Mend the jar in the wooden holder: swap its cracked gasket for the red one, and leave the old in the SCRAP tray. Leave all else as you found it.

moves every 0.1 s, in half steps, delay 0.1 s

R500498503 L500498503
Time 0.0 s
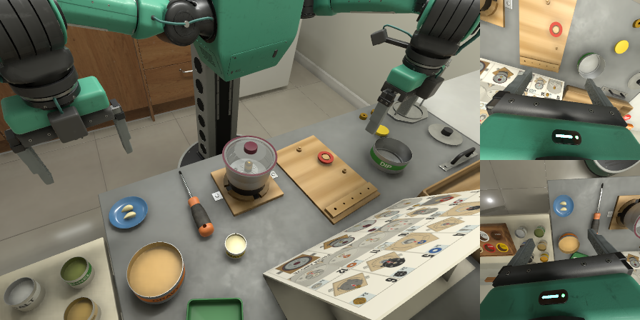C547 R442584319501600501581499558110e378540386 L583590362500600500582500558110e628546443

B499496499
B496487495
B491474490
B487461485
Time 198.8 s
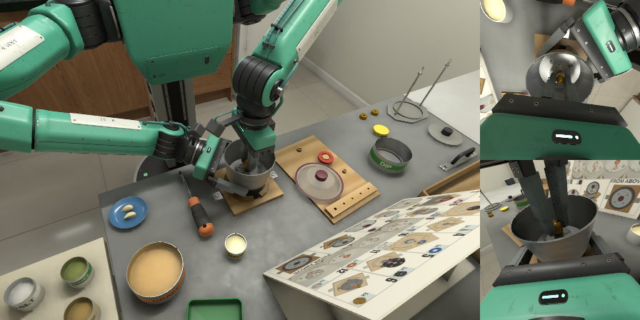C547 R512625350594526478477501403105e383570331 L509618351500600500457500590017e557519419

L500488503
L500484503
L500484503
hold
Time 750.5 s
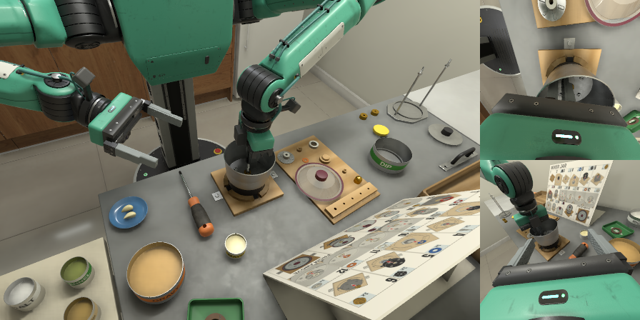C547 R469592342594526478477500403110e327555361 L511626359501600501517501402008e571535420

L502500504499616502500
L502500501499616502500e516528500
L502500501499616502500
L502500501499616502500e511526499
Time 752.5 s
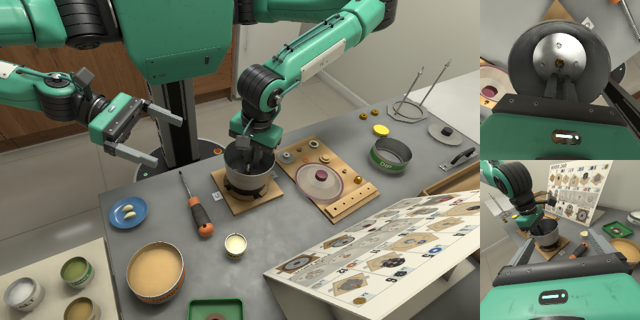C547 R469592342594526478477500403110e327555361 L511626359500600500413500549014e578549421

L502500501500404500500
L502500501500406500500e493486499
L502500501500440500500
L500500503498478499500
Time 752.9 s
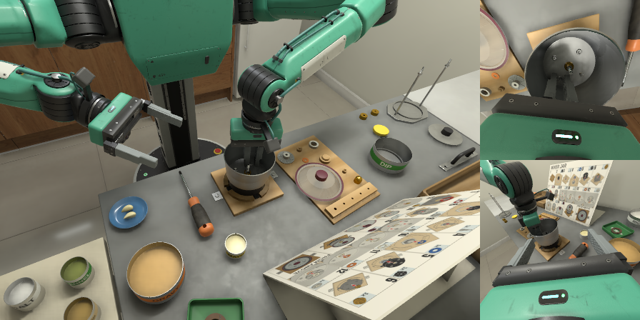C547 R469592342594526478477500403110e327555361 L511626359500600501401500486014e577546421

L500500503498496499486
hold
hold
hold
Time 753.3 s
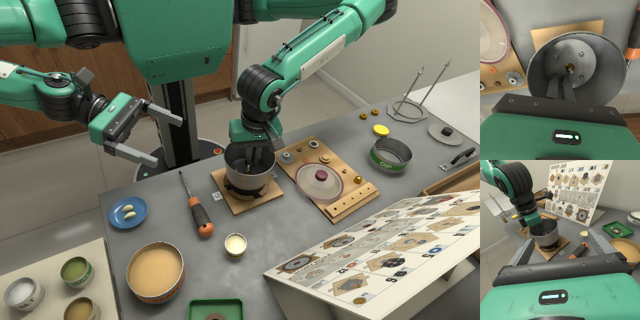C547 R469592342594526478477500403110e327555361 L511626358500600500402500482008e576545421

L502500504500522500500
L502500504500562500500e504512498
L500500503500592500500
L500500503500602500500e504516498
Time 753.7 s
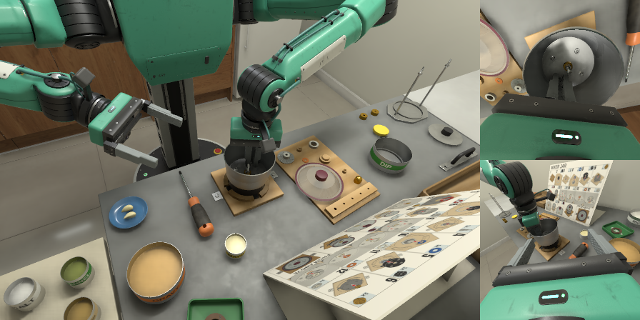C547 R469592342594526478477500403110e327555361 L511626358500600500401500510008e577546421

L500500503500580500500
L502500504500540500500
L502500504500512500500
hold
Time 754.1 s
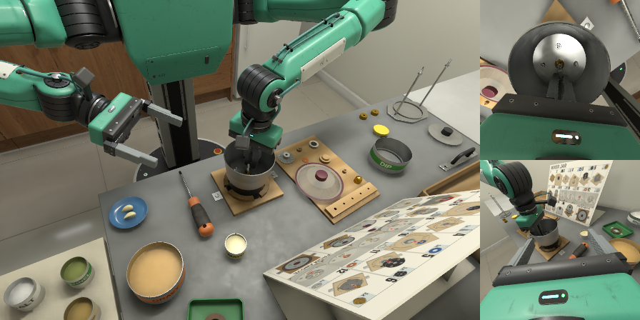C547 R469592342594526478477500403110e327555361 L511626359500600500415500552008e578549421

hold
L500500503500500500510
L500500503500500500507
hold
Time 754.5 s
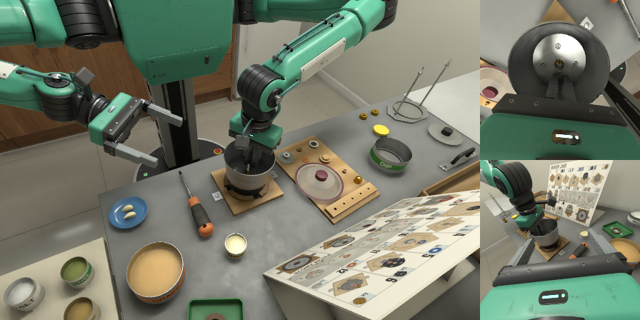C547 R469592342594526478477500403110e327555361 L511626359500600500415500553016e578549421

hold
L502480501
L500446497
L494424482500500500520
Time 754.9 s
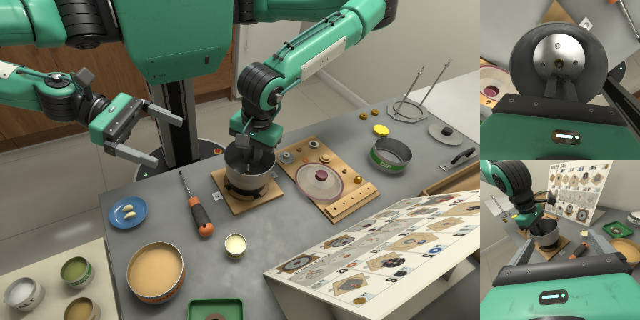C547 R469592342594526478477500403110e327555361 L511623358500600500415500553015e578548421

L485426462e470470483
L485450462500476500500e468476479
L491476479500432500500e478476489
L500494497500398500500e488478498
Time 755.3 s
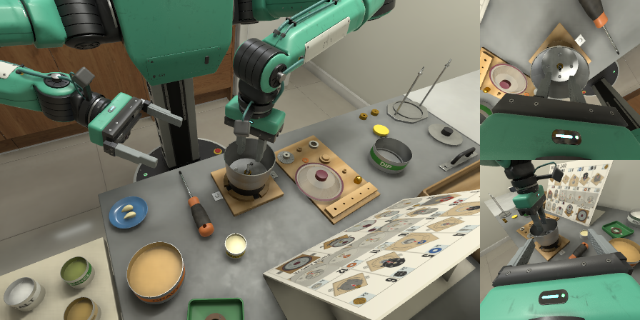C547 R468592342594526478477500403110e327555361 L508610351500600500409500541035e573542419

L503498503499386502500
L502498504498386499500e489476501
L500498503500386500500e483470501
L499498502500386500500
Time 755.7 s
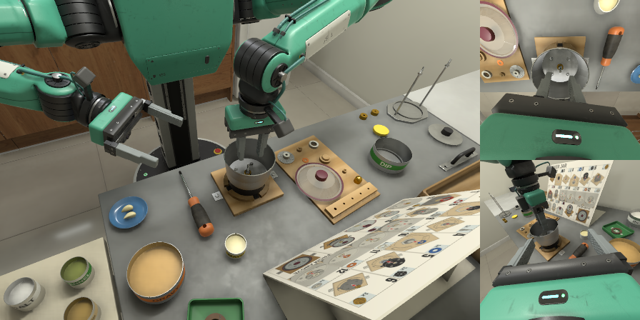C547 R469592342594526478477500403110e327555360 L509610351500600500408500462035e571537419

L500498503500386500500e486476501
L502498504500386500500e483470501
L500498503500386500500
L500498503500386500500e479470500
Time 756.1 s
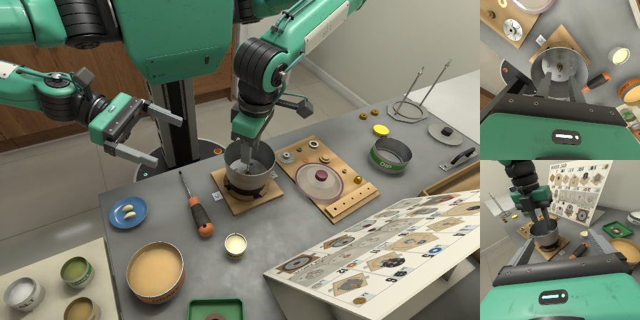C547 R469592342594526478477500403110e327555361 L509610351500600500457500410035e568531420

L500498503500386500500
L500498503500384500500e473464504
L500498503500386500500
L502496501500386500500e469466503
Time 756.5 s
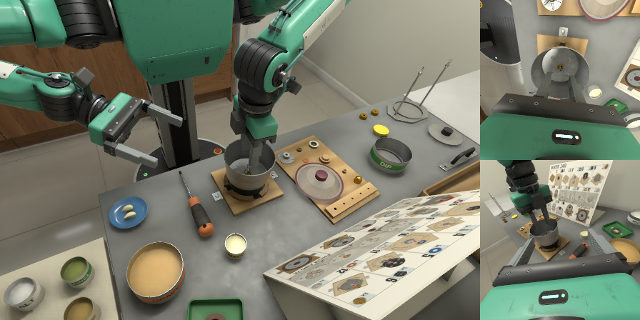C547 R469592342594526478477500403110e327555361 L508611351500600500538501408035e563524421

L500498503500386500500
L500498503500386500500e480480499
L500498503500386500500
L502498501500386500500e496498499
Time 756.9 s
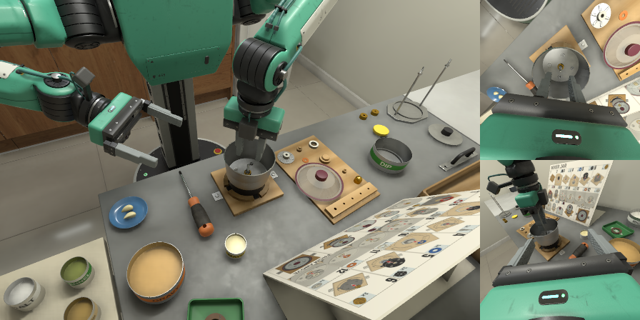C547 R469592342594526478477500403110e327555360 L508610351500600500597500477035e558517422

L500498503500386500500e501504498
L502500504499410502500e508510496
L502498501499456502500
L500498503500488500500
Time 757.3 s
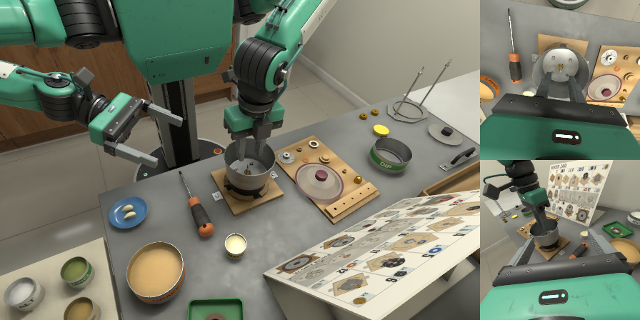C547 R469592342594526478477500403110e327554360 L509610351500600500589500545035e557516422

L500498503
hold
L512486510
L529462524
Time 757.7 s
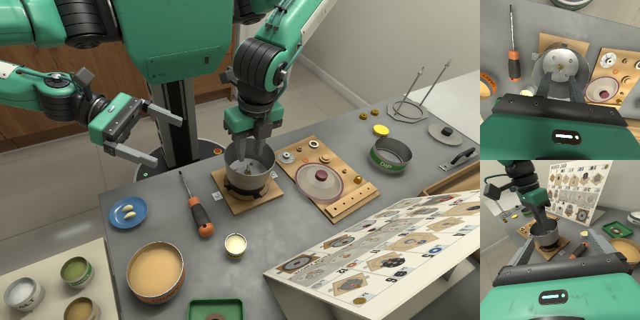C547 R469592342594526478477500403110e327555360 L509610351500600500588500547035e557516422

L549458541
L569474555e552488562
L584492565
L588498569e582522574
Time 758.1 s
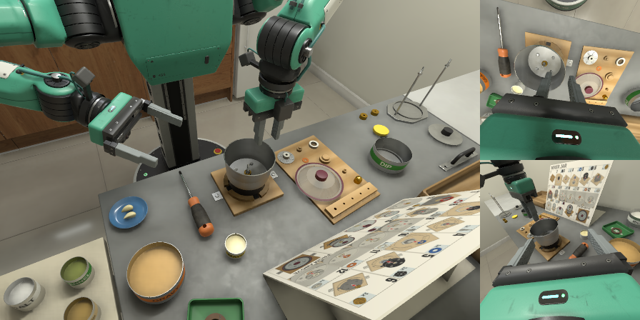C547 R469592342594526478477500403110e327555360 L520604360500600500589500547035e565513432

L588500569
L590502568e579538580
L587500568e572544582
L584504565e564544582
